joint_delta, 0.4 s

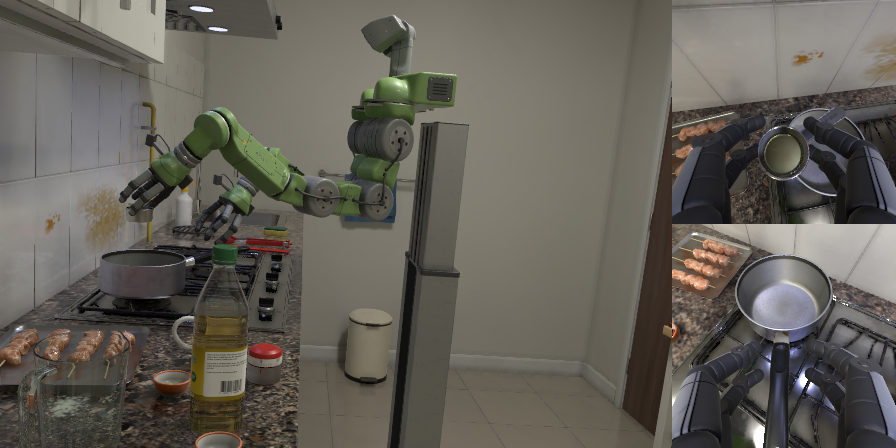R joints -49 5 64 49 17 -96 134, 526 241 166, 54 32 -78, 53 -85 2, 49, tips 19 -33 147, 18 33 147, -18 32 147, -18 -33 147. L joints 33 15 67 44 64 -109 91, 662 433 261, 69 -13 -71, -18 -98 0, 41, tips 18 29 146, 18 -29 147, -18 -33 147, -18 33 147. Torso joints 778. Base. Camera 296 1785 441, -6 -99 -14, -100 5 8

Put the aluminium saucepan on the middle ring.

R485497475502457547528499t500500500i500500500m500500500r500500500 L500500501500500500500500t500500500i500500499m500541484r500460484
